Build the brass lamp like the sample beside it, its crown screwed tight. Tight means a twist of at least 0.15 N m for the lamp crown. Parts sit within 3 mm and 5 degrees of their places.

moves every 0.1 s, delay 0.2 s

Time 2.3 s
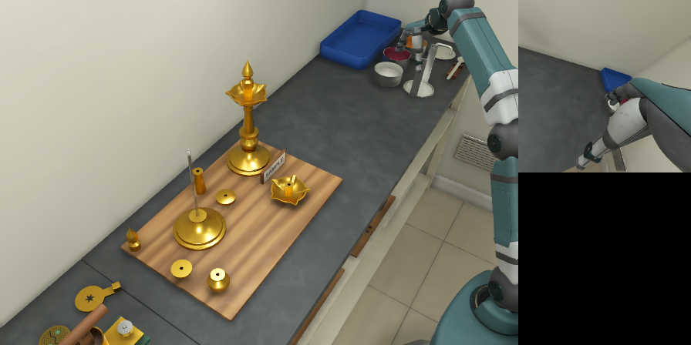C545 R604674542499600500476500597096t515488623i521606624m504606625e633662437

hold
R500498500
R500493500e500493500
R500487500e500485499
R500480500e500479499
R500476500e500480502
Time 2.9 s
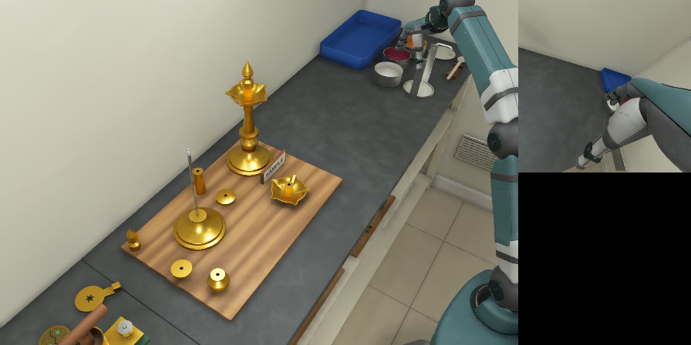C545 R603671542499600500476500597096t515488623i521606624m504606625e633659438

R500473500e499482505
R500476500e499481503
R500479500e500479500
R500479500e500478499
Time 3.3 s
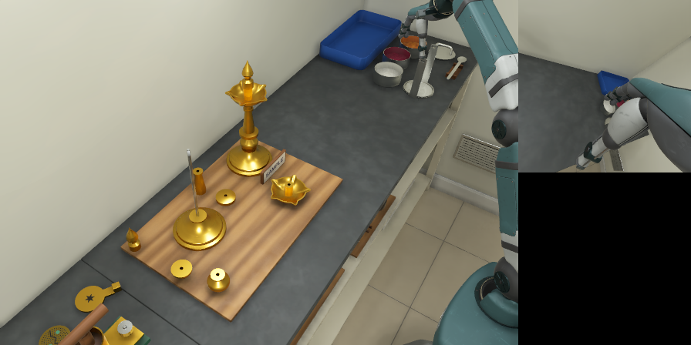C545 R603661542500600500476500597096t515488623i521606624m504606625e633651439

R500478500e500478499
R500478500e500479501
R500478500e500479501
R500479500e500478499
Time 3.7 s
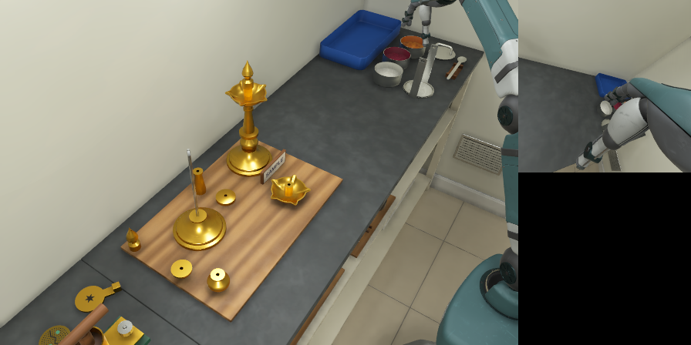C545 R603651542499600500476500597096t515488623i521606624m504606625e633642439

R500479500e500477499
R500478500e500478500
R500479500e500478500
R500481500e501477498
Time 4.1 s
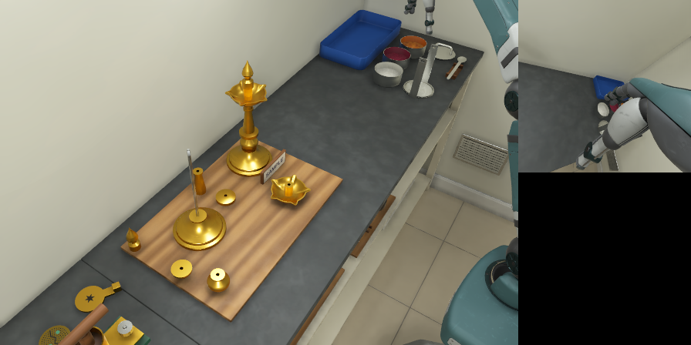C545 R603643542499600500476500597096t515488623i521606624m504606625e633633439

R500486500e501476495
R500493500e501485496
hold
R500500500
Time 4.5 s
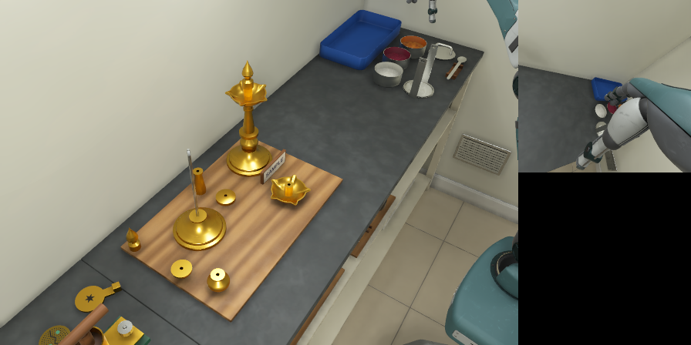C545 R603637542499600500476500597096t515488623i521606624m504606625e633624437

hold
hold
B500500501
B500500505
B500500513
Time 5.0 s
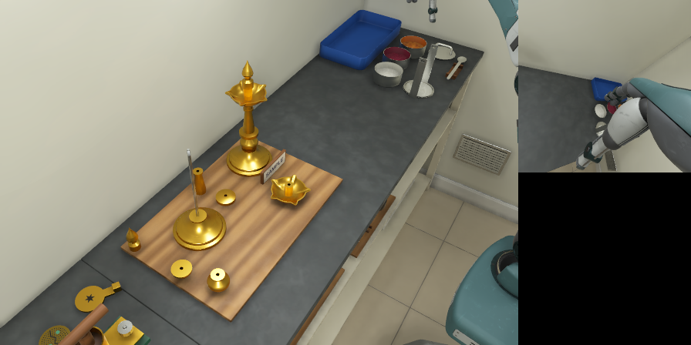C545 R603637542499600500476500597096t515488623i521606624m504606625e633625437

B500500523
B501500532
B501500540
R499500500 B501500547
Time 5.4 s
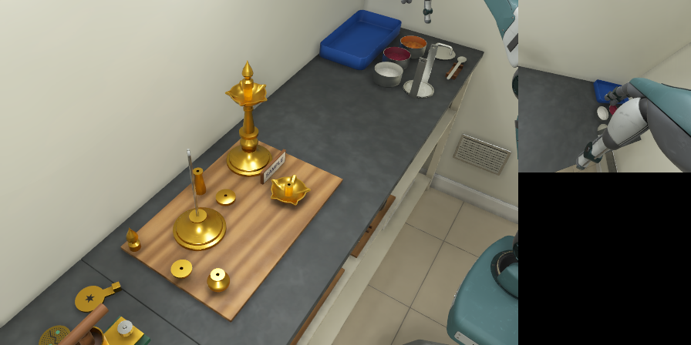C545 R596637539499600500472500596096t515488623i521606624m504606625e630625436

B500500554
R499499499 B501500561
B501500567
B501500572
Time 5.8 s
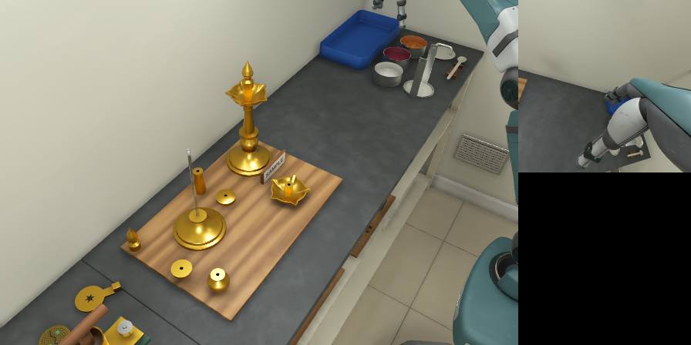C545 R574637529499600500459500591096t515488623i521606624m504606625e622625432

B501500576
B501500579
B501500583
R499500499 B501500585
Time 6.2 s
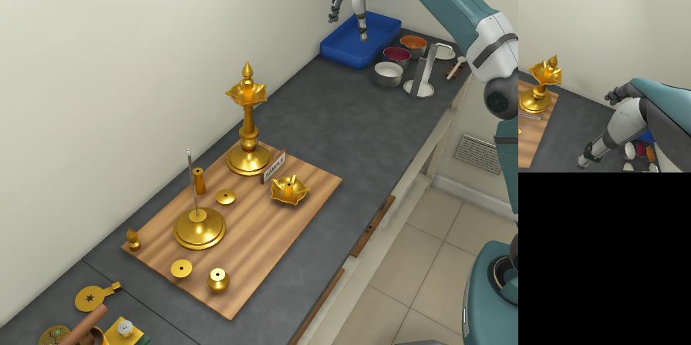C545 R544637509499600500440500580096t515488623i521606624m504606625e611625423

B501500586
B501500586
B502500585
B502500583
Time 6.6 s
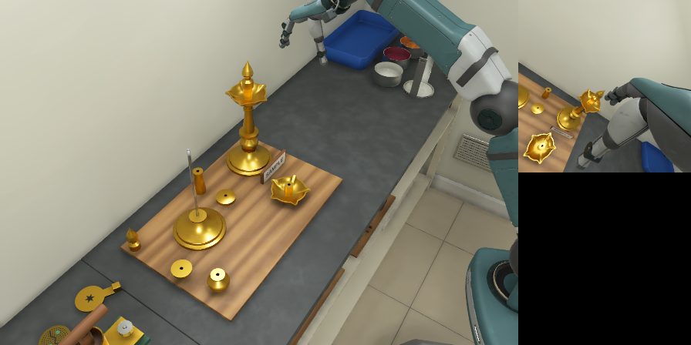C545 R515637477500600500422500563096t515488623i521606624m504606625e602625411

B501500580
B501500577
B501500572
R500500500 B501500567
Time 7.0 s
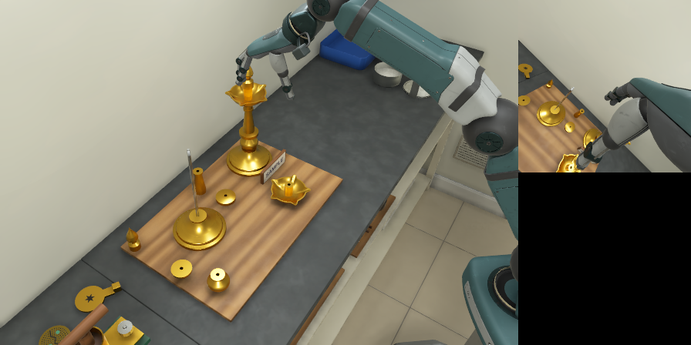C545 R496637441500600499410500543096t515488623i521606624m504606625e596625398

B501500561
B501500555
B501500547
R500500501 B500500540
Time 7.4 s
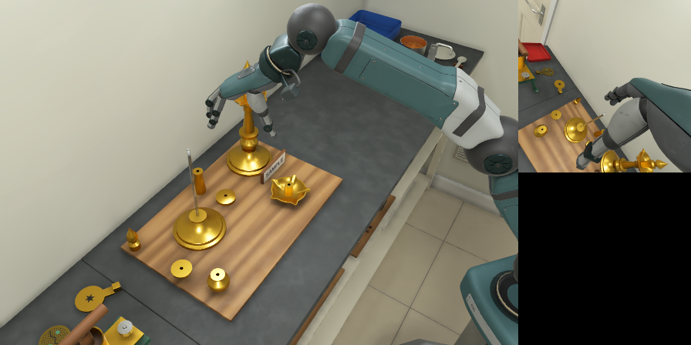C545 R487637407500600499403500523096t515488623i521606624m504606625e594625387

B500500532
B500500523
B501500514
R499500501
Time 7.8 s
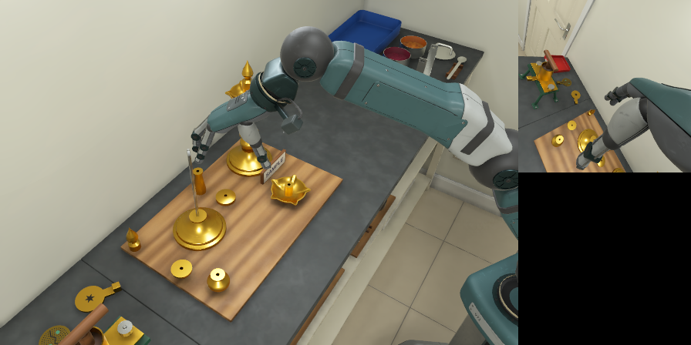C545 R485637392500600499401500514096t515488623i521606624m504606625e593625381

B509500501
B524500500
B540500500
B550500500
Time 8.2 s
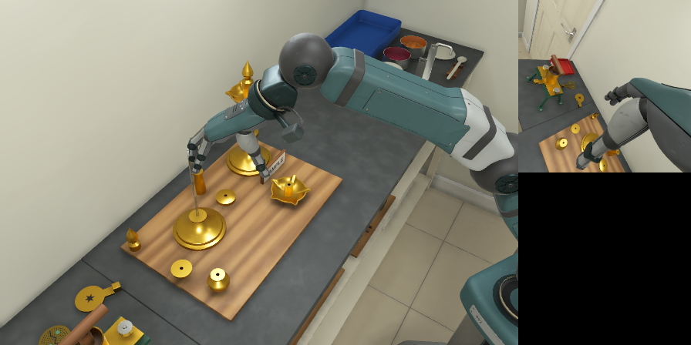C545 R483636388499600499401499512096t515488623i521606624m504606625e590625378

B551500500
B544500501
B530500501
B514500500
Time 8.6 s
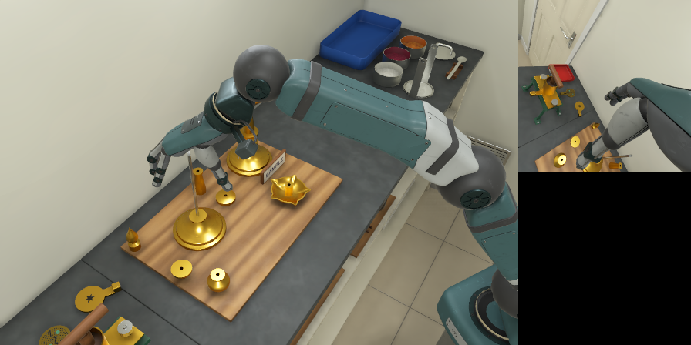C545 R465637379500600500401500512096t515488623i521606624m504606625e572625369

hold
hold
hold
hold
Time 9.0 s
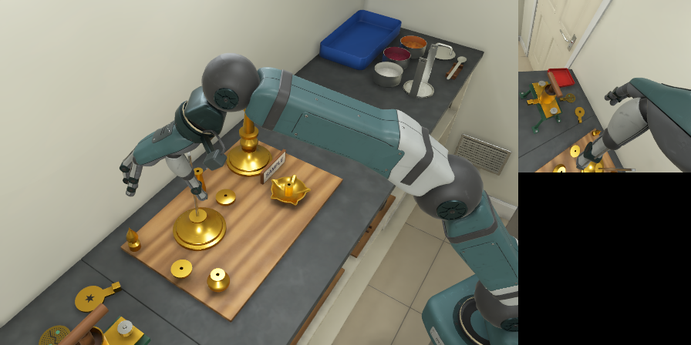C545 R460637376500600500401500512096t515488623i521606624m504606625e568625368

hold
hold
hold
hold
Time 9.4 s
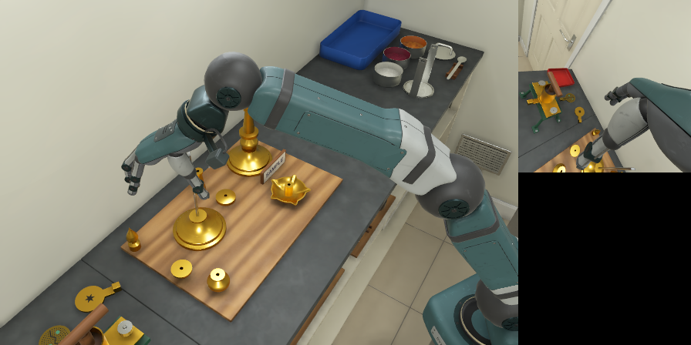C545 R460637376500600500401500512096t515488623i521606624m504606625e568625368

hold
hold
Rm500499500
Ri498500500m500485500
Ri496500500m500453485
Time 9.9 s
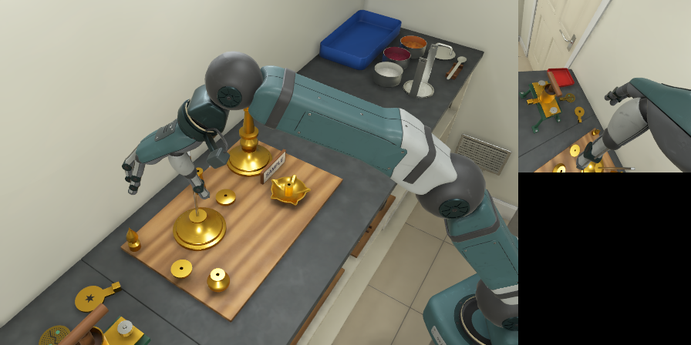C545 R460637376500600500401500512096t515488623i521606624m504606625e568625368

Ri495500500m501445465
Rm502459453
Ri498500500m502483465
hold
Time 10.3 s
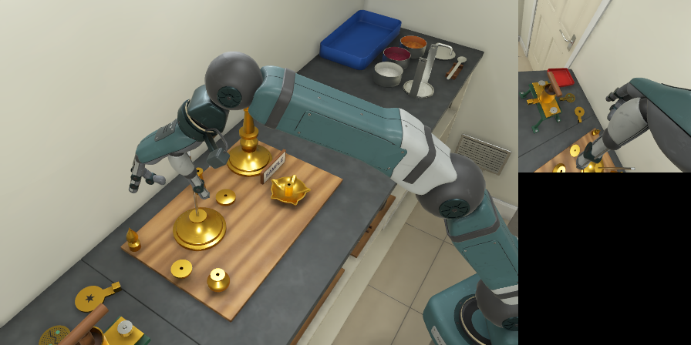C545 R460637376500600500401500512073t515488623i516605624m505548592e568625368

hold
Rm500500498
R501505502t500504501i500496501m500500499
R503515506500501500500
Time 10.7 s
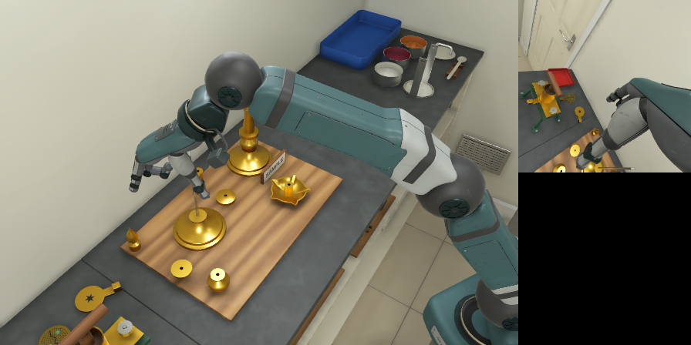C545 R460637376500600500401500512072t515488623i516605624m506544575e568625368

R506527511500502500500t500506501i500495501
R509539516500504500500t500505501i500494501
R509543518498507501500t500514502i500485502m500500498
R509540518494512502500t500504501i500496501m500500499
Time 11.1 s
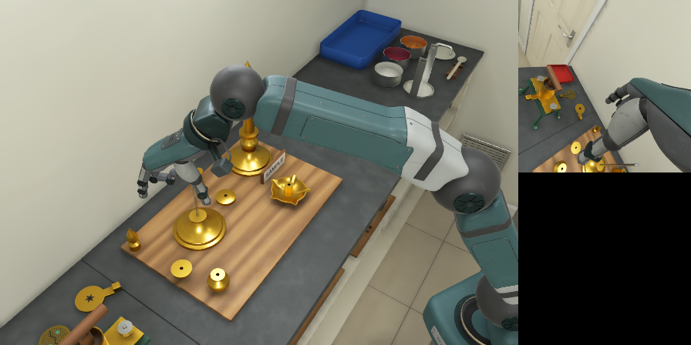C545 R462648380500600499401500515062t515494624i516599625m506544574e576620368

R508537516492515502500t500511501i500490501m500500498
R508536515491516503500t500498499i500502499m500500501
R508537515491516504500t500505500i500494500m500500499
R509538515491516504500t500493499i500508499m500500502
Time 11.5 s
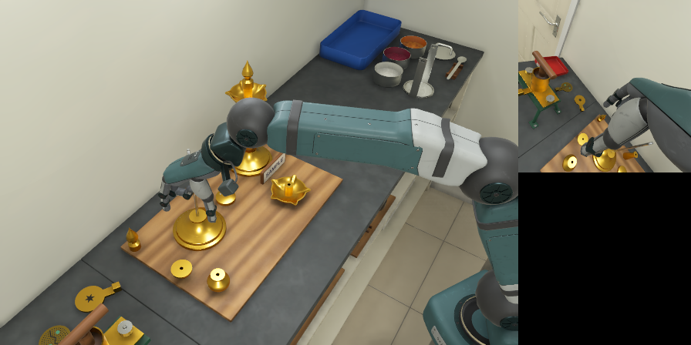C545 R466664387496599489406500534047t515504626i516588627m506544573e583617369

R509539515491516505500m500500501
R509541514491516505500
R509541514491516506500
R510542515491516507500
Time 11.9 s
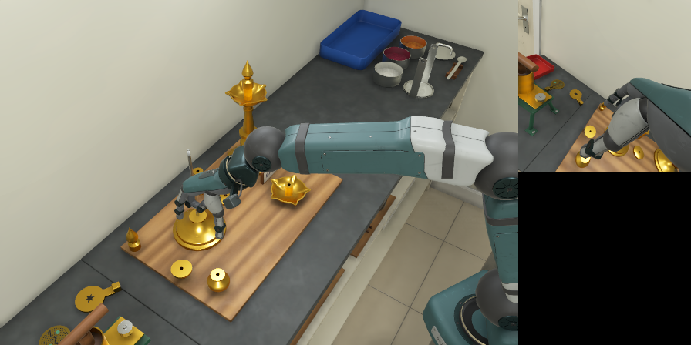C545 R469683392484596477418500557057t515498625i516596626m506544574e587615369

R510544515492515507500
R511546516492515508500
R511548516492515509500
R511548516492514510500
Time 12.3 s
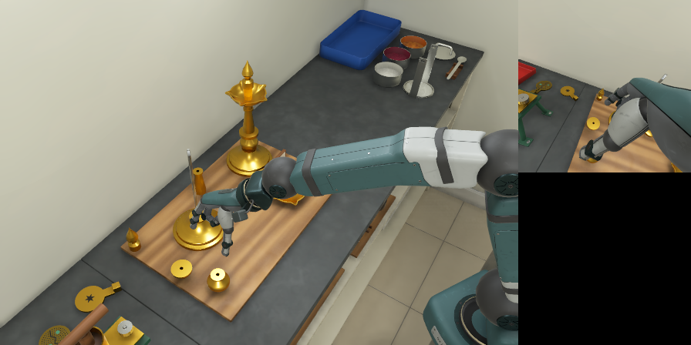C545 R472699397469591471431500572058t515497625i516596626m506544574e587616371

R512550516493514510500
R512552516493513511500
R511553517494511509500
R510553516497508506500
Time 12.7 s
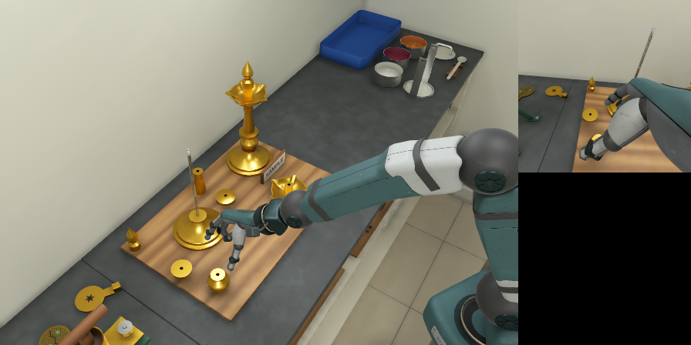C545 R476719404451581469447500585058t515497625i516596626m506544574e581619375

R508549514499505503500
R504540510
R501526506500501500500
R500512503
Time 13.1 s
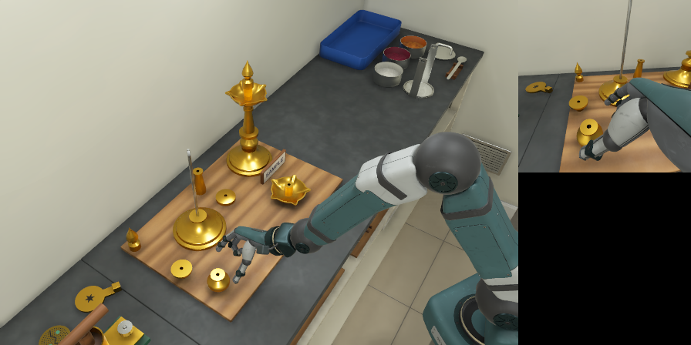C545 R479739409444577471454500589058t515497625i516596626m506544574e569627382

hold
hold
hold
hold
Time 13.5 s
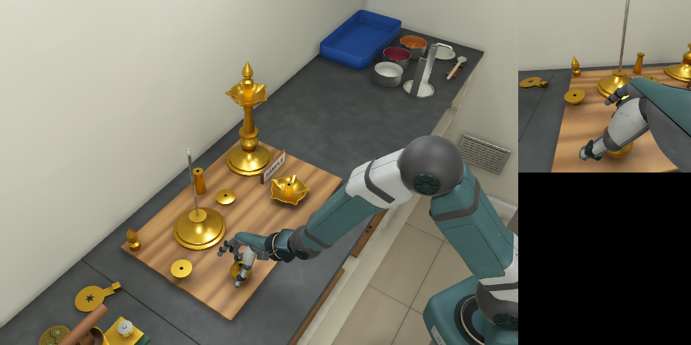C545 R479742410444577471454500589058t515497625i516596626m506544574e567629383

R508491505500501500500t500501500i500499500
R516484509500503500500t500511501i500489501m500500498
R525491510500504500500t500502500i500498500m500499500
R528504509500504499500t500512501i500488501m500500498
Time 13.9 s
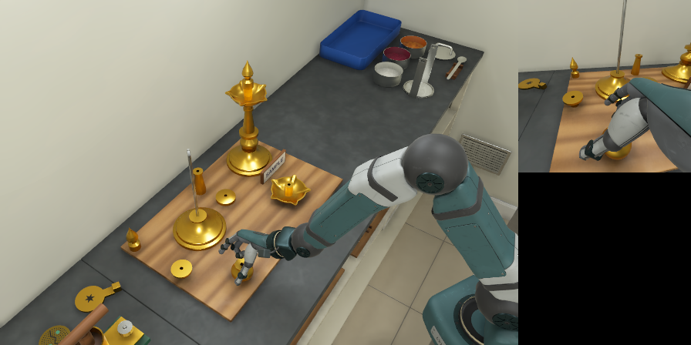C545 R482739412443577472456500590053t516500625i516593626m506544574e570626382

R522515508500503499500t499497499i499504499m500500501
R513518506500502499500t500504500i500496500m500501500
R507513504t500493499i500506499m500500502
Rt500496499i500504499m500500501
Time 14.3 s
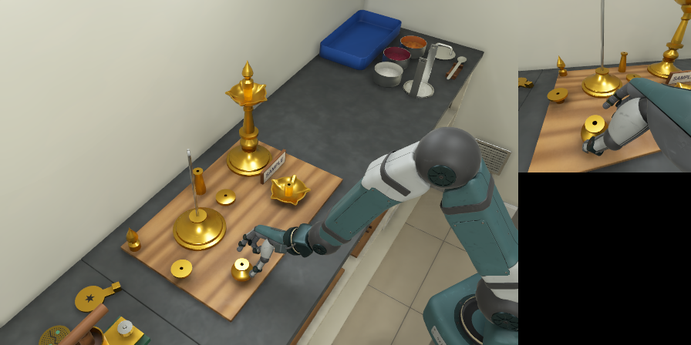C545 R491743415442578475460500592047t515504625i515589626m506544573e571626384

hold
R500500500
R499501500t500505500i500495500
R497505500
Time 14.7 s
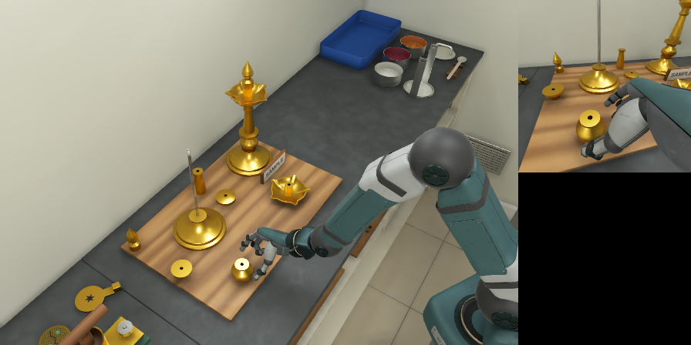C545 R491744415443578475461500592053t515500624i515593625m506544574e571627385

R495510499t500505500i500495500
R493513498500499500500t500505500i500495500
R492513497t500504500i500495500
R493510498500499500500t500504500i500495500
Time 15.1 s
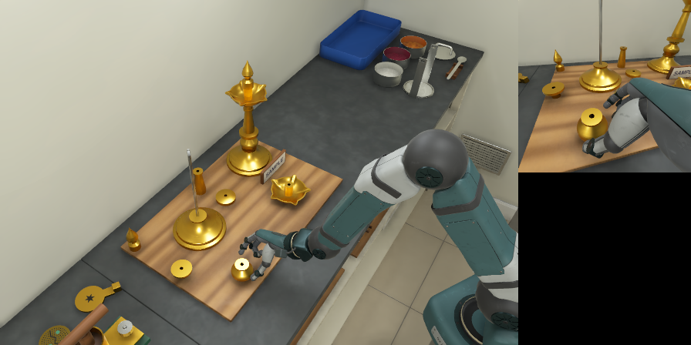C545 R490748415443578474460500592044t515506624i515586625m506544574e568629386

R495508498t500504500i500495500
Rt500504500i500495500
Rt500504500i500495500
R500500500
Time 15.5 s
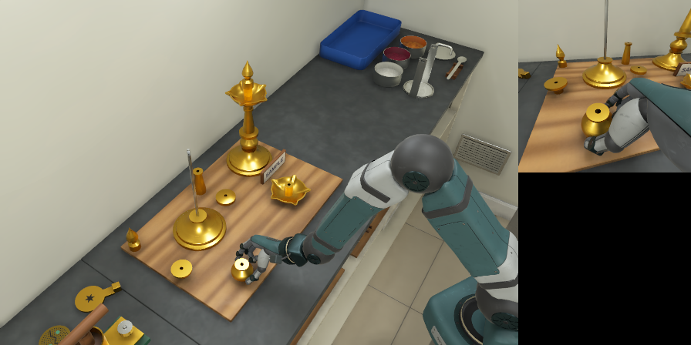C545 R487751414443578474459501591036t515511624i515580625m506544574e564632387

Rt501515499i501485498m500500498
Rt502527495i503474494m500500497
Rt502530494i503471493m500500497
Rt502532493i503469492m500500497
Rm500500497
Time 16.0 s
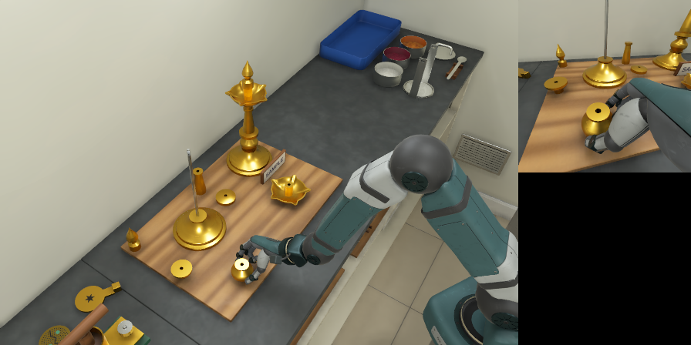C545 R487751414443578474459501591033t515513624i516578625m506544572e564632387

Rm500500497
R500499500m500500497
R499492500
R498482502m500500497
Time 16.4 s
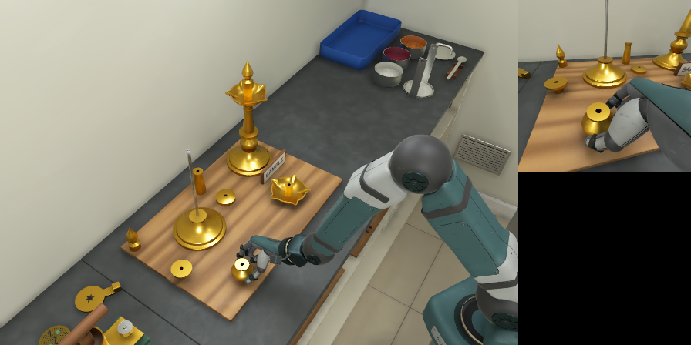C545 R487751414443578474459501591033t515513625i514578625m506544568e564632387

R497468505
R496455508501501501500t505531493m500500497
R494448512
R491446515500502500500
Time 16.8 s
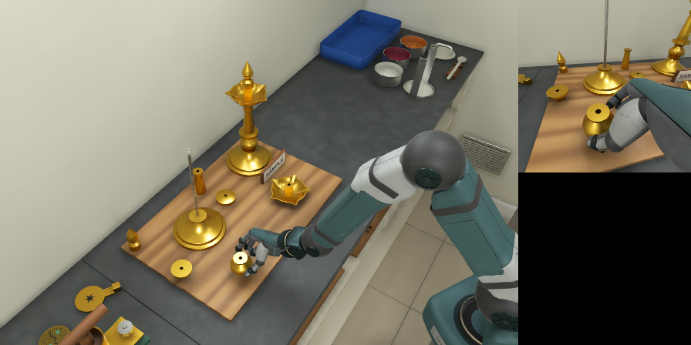C545 R486740416443578474459500591032t513513624i514578625m506544565e572626384

R489445517500502500500m500501499
R488446517500502500500
R488446518500502500500
R487446518500502500500
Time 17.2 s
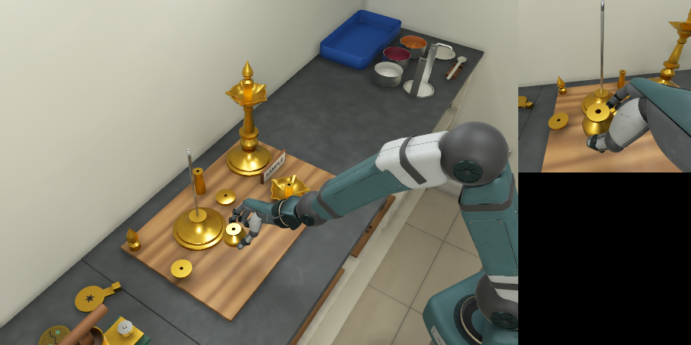C545 R482718423442578476462500592033t513514624i514578625m506545563e582619380

R487447519500502501500
R486448520500502501500
R484450520
R482450522500502500500
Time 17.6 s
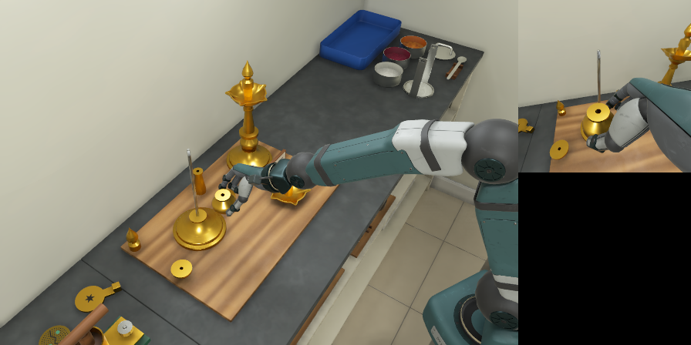C545 R476697431442578477464500593033t513514624i514578625m506545563e587617378

R479453525
R477457527500502501500
R472466529
R471476529501501501500
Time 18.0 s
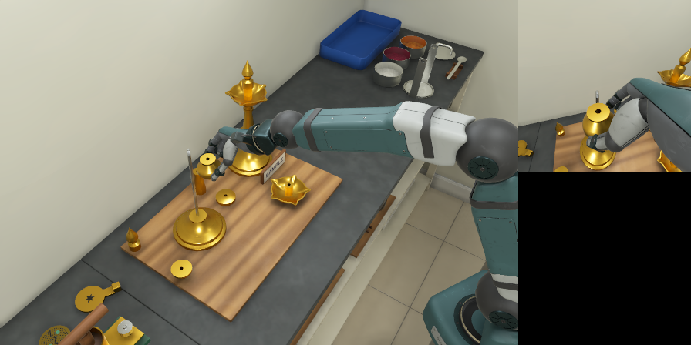C545 R467678441441578479467501594033t513514624i514578625m506545563e584619381

R476488524501501501500
R484495517
R493497508500501501500
hold
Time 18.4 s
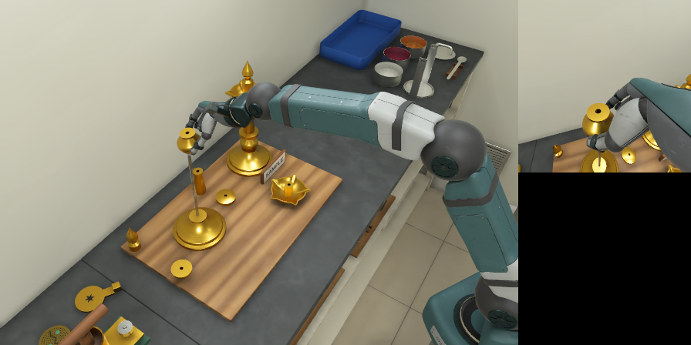C545 R456673450441578480468500595033t513514624i514578625m506545563e574626388

hold
R502498500
Rt506531493
R501500499
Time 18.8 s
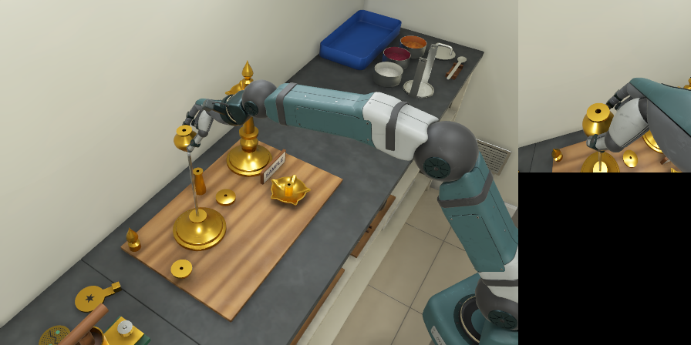C545 R456673451441578480469500595033t513514624i514578625m506545563e574626388

R501502499
R502504499
R502504499
R501503499
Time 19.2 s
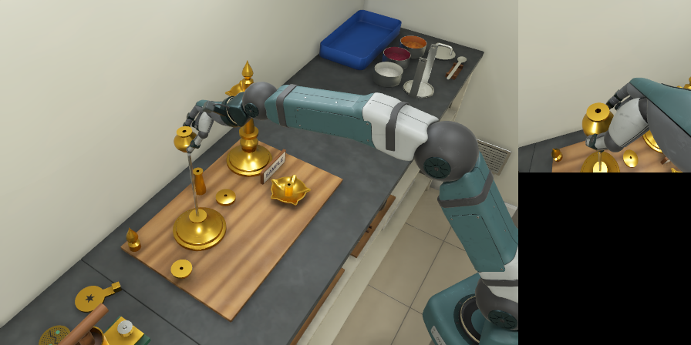C545 R456674451441578480469500595033t515514624i514578625m506545563e574626388

R501503499
R501504500
R501504500
R501504500
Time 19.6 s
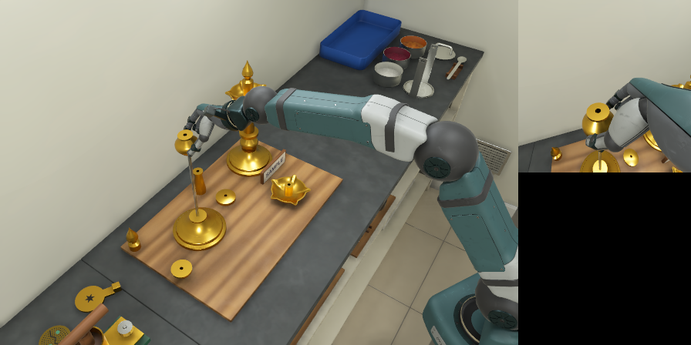C545 R456677451441578480469500595033t515514624i514578625m506545563e573626389

R501504499
R501503499
R501503499
R501504500
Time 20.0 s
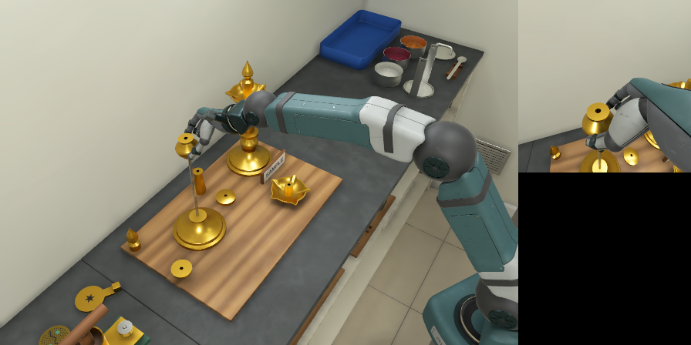C545 R456679451440578480469500595033t515514624i514578625m506545563e573626389

hold
Rt502531493
hold
hold
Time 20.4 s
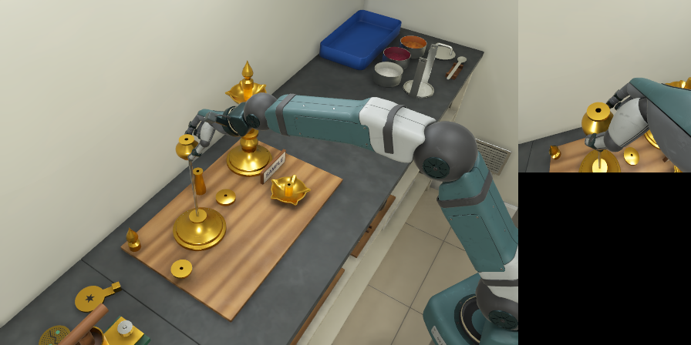C545 R456680451440578480469500595033t516514625i514578625m506545563e573627389

R500498500
R500496501
R500496501
hold
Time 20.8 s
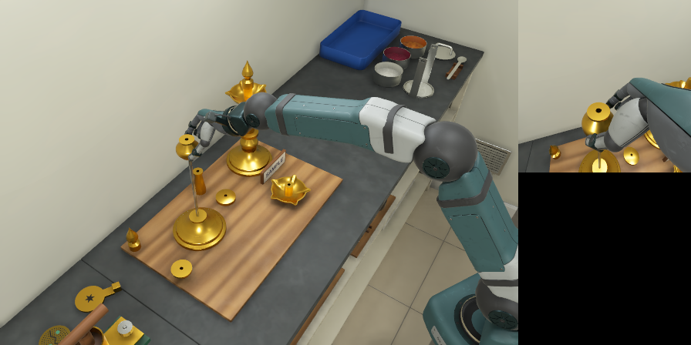C545 R456680451441578480469500595033t514514624i514578625m506545563e573627389

R501499500
R501504500
R501504500
hold
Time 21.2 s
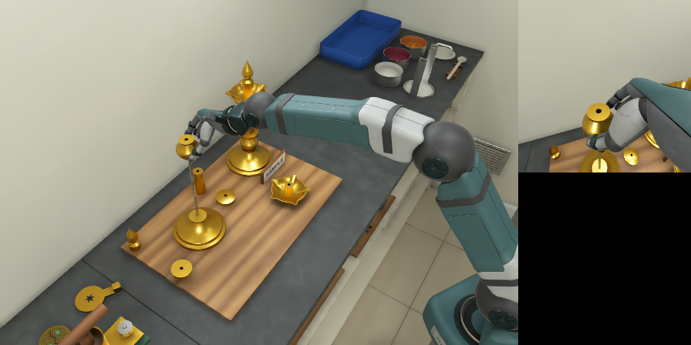C545 R456681451441578480469500595033t514514624i514578625m506545563e573627389

hold
hold
hold
hold
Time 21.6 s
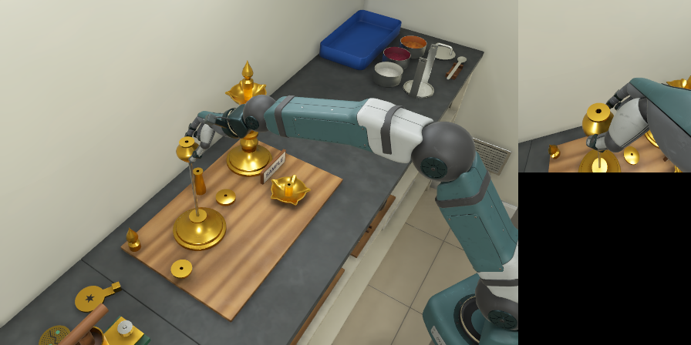C545 R456682451441578480469500595033t514514624i514578625m506545563e573627389

R502496500
hold
hold
hold
R501507500
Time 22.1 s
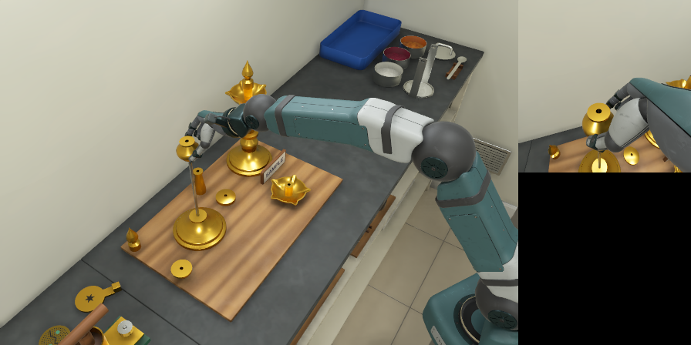C545 R456681451441578480469500595033t514514624i514578625m506545563e573627389

R501518499
R501530499
R501537499
R501543500
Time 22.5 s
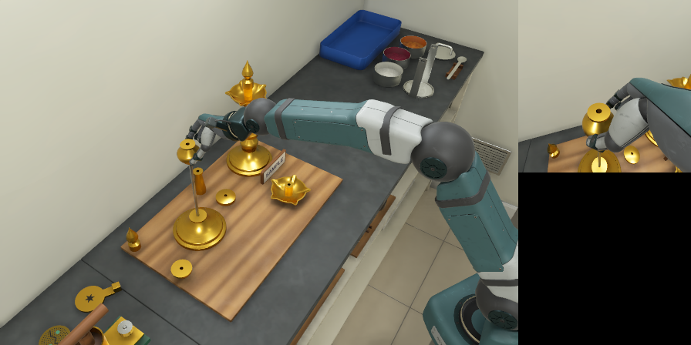C545 R456689451441578480469500595033t514514624i514578625m506545563e572628390

R501545500
R501544500
R501544499
R502544500
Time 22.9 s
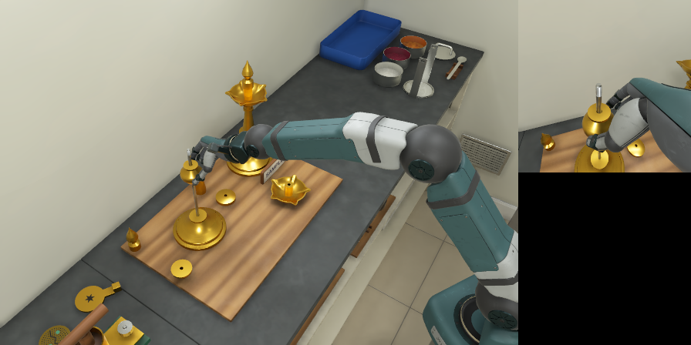C545 R456705451441578480469500595033t513514624i514578625m506545563e567632392

R501544500
R501541500
R501536500
R501527500
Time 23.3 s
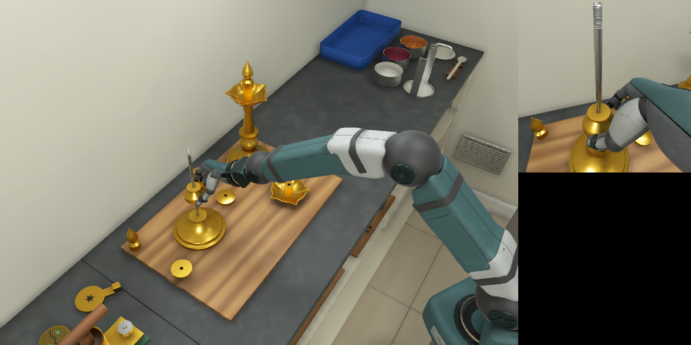C545 R456725451441578480469500595033t513514624i514578625m506545563e561639396

R501517500
R502507500
hold
hold
